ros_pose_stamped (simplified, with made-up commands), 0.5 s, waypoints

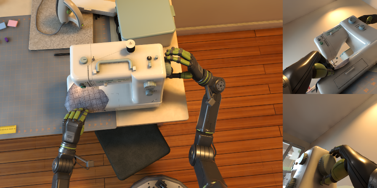R 450 -510 231, 83 56 -6, 23 -24 94, 87, tips 15 -5 125, 21 98 126, 3 98 126, -12 97 122, -27 97 106. L 612 -192 83, 37 -79 -49, -20 45 -87, 0, tips 15 -40 126, 22 -51 126, 3 -49 127, -13 -47 122, -28 -49 109. Camera 313 -182 1050, 17 -22 -96, -77 -64 1
right_pose: {position: {x: 0.4505, y: -0.5095, z: 0.2308}, orientation: {x: 0.444, y: 0.577, z: 0.651, w: 0.215}}
right_gripper: {position: 0.0874}
right_thumb: {thumb_x: 0.0149, thumb_y: -0.0045, thumb_z: 0.1247}
right_index: {index_x: 0.0211, index_y: 0.0977, index_z: 0.1256}
right_middle: {middle_x: 0.0034, middle_y: 0.0979, middle_z: 0.1258}
right_ring: {ring_x: -0.0121, ring_y: 0.0972, ring_z: 0.1216}
right_little: {little_x: -0.0274, little_y: 0.0974, little_z: 0.1059}
left_pose: {position: {x: 0.6123, y: -0.1923, z: 0.0831}, orientation: {x: -0.183, y: 0.844, z: -0.491, w: 0.111}}
left_gripper: {position: 0.0000}
left_thumb: {thumb_x: 0.0150, thumb_y: -0.0396, thumb_z: 0.1264}
left_index: {index_x: 0.0215, index_y: -0.0515, index_z: 0.1259}
left_middle: {middle_x: 0.0032, middle_y: -0.0495, middle_z: 0.1268}
left_ring: {ring_x: -0.0126, ring_y: -0.0473, ring_z: 0.1221}
left_little: {little_x: -0.0279, little_y: -0.0492, little_z: 0.1094}

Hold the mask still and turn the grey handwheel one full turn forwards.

right_pose: {position: {x: 0.4484, y: -0.5102, z: 0.2339}, orientation: {x: 0.604, y: 0.455, z: 0.654, w: -0.015}}
right_gripper: {position: 0.0877}
right_thumb: {thumb_x: 0.0150, thumb_y: -0.0045, thumb_z: 0.1248}
right_index: {index_x: 0.0211, index_y: 0.0980, index_z: 0.1254}
right_middle: {middle_x: 0.0034, middle_y: 0.0985, middle_z: 0.1256}
right_ring: {ring_x: -0.0121, ring_y: 0.0968, ring_z: 0.1212}
right_little: {little_x: -0.0273, little_y: 0.0981, little_z: 0.1056}
left_pose: {position: {x: 0.6120, y: -0.1935, z: 0.0810}, orientation: {x: -0.180, y: 0.846, z: -0.491, w: 0.103}}
left_gripper: {position: 0.0002}
left_thumb: {thumb_x: 0.0153, thumb_y: -0.0542, thumb_z: 0.1222}
left_index: {index_x: 0.0205, index_y: -0.0434, index_z: 0.1232}
left_middle: {middle_x: 0.0039, middle_y: -0.0450, middle_z: 0.1247}
left_ring: {ring_x: -0.0125, ring_y: -0.0479, ring_z: 0.1219}
left_little: {little_x: -0.0278, little_y: -0.0492, little_z: 0.1094}
